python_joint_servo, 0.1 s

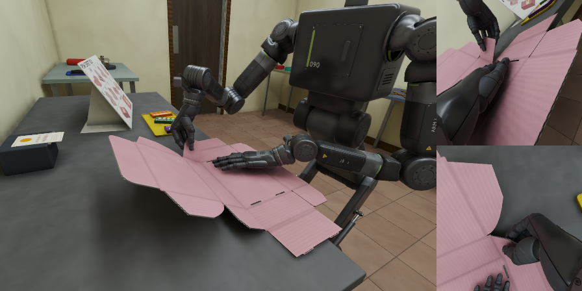R joints 30 23 -24 104 31 -100 90, 477 -151 832, -6 61 -79, 56 -63 -53, 0, tips 15 42 123, 21 56 125, 2 51 125, -12 49 122, -27 50 109. L joints -3 14 -42 112 3 -39 5, 338 -46 733, 28 -25 -93, -69 62 -37, 29, tips 55 -104 74, 27 -142 98, 4 -153 103, -17 -144 98, -40 -123 85. Torso joints 293. Base. Camera 764 412 1143, -52 -74 -43, -83 56 5
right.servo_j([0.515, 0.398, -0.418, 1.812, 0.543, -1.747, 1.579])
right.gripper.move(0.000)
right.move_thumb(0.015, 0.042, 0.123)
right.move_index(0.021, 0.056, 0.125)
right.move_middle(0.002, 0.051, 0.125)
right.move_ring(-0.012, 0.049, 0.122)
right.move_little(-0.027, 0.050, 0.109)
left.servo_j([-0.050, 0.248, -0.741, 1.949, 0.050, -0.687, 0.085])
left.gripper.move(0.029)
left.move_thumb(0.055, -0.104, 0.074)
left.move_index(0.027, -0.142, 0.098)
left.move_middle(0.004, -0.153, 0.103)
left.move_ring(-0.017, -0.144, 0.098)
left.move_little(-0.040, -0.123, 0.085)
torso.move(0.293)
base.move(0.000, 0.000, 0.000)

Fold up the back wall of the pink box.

right.servo_j([0.502, 0.408, -0.406, 1.828, 0.555, -1.722, 1.560])
right.move_thumb(0.019, 0.076, 0.104)
right.move_index(0.019, 0.033, 0.114)
right.move_middle(0.005, 0.038, 0.118)
right.move_ring(-0.012, 0.048, 0.122)
right.move_little(-0.028, 0.051, 0.109)
left.servo_j([-0.035, 0.239, -0.747, 1.930, 0.058, -0.753, 0.083])
left.gripper.move(0.014)
left.move_index(0.027, -0.139, 0.102)
left.move_middle(0.004, -0.140, 0.115)
left.move_ring(-0.017, -0.142, 0.101)
left.move_little(-0.041, -0.123, 0.085)
